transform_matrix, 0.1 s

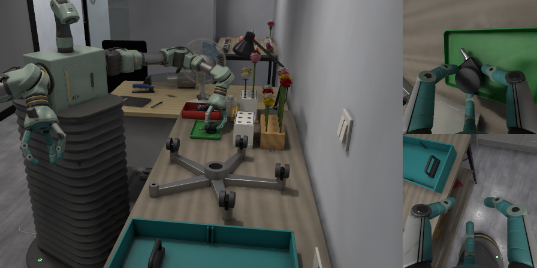R 463 -439 230, 51 -26 -82, -85 -32 -42, 60, tips 0 -38 147, 33 19 147, -33 19 146. L 439 447 40, 0 -44 -90, -86 47 -23, 49, tips 0 34 147, 28 -16 147, -27 -16 147. Base. Camera 1391 -1060 742, -51 77 -39, 83 56 1
right matrix: 0.147 -0.850 0.506 0.463 -0.912 -0.315 -0.264 -0.439 0.384 -0.423 -0.821 0.230; gripper: 0.060; thumb: 0.000 -0.038 0.147; index: 0.033 0.019 0.147; middle: -0.033 0.019 0.146
left matrix: -0.517 -0.856 -0.003 0.439 -0.768 0.465 -0.441 0.447 0.379 -0.225 -0.898 0.040; gripper: 0.049; thumb: 0.000 0.034 0.147; index: 0.028 -0.016 0.147; middle: -0.027 -0.016 0.147
base: 0.000 0.000 0.000

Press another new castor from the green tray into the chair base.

right thumb: 0.000 -0.038 0.146; index: 0.034 0.019 0.147; middle: -0.033 0.019 0.147
left matrix: -0.516 -0.856 -0.004 0.438 -0.768 0.465 -0.441 0.448 0.380 -0.225 -0.897 0.039; gripper: 0.046; thumb: 0.000 0.033 0.147; index: 0.029 -0.016 0.147; middle: -0.022 -0.013 0.147
